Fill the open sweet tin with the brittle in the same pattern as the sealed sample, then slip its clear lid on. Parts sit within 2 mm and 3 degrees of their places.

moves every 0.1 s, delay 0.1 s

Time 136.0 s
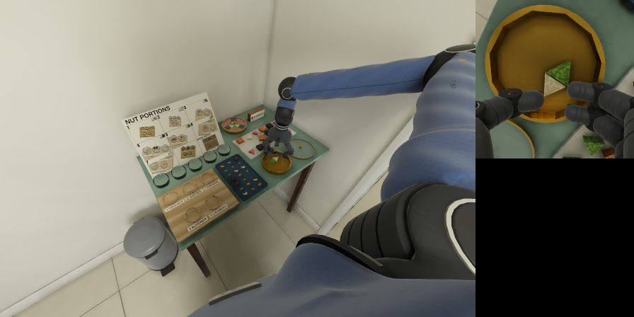C548 R547677417500600499407500538025t500476659i515524660m485523660e635551369

R488496545501473500500e470494521
R489499545501472500500e471495520
R491500539501478500500
R493502529501486500500
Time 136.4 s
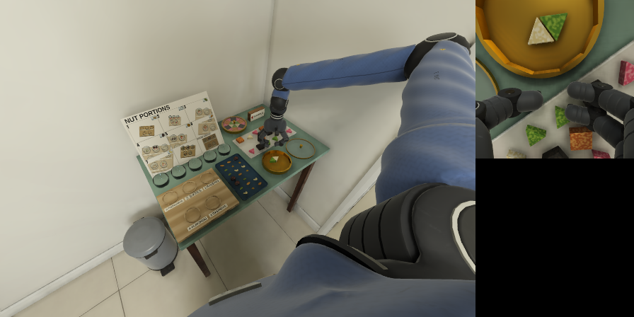C548 R543676435500600499400500503026t500475659i515524660m485523660e624547377

R496504518
R497504509
R499502503501500500500
hold
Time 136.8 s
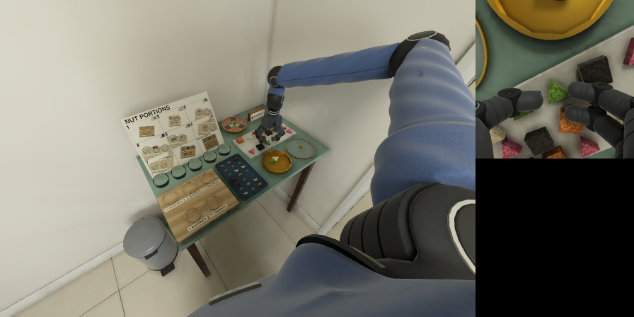C548 R541678444500600499400500490026t500475659i515524660m485523660e617547381

hold
hold
R500503498501501500500t500506500i500495500m500495500
R500508497501502500500
R500507498i500495500m500495500
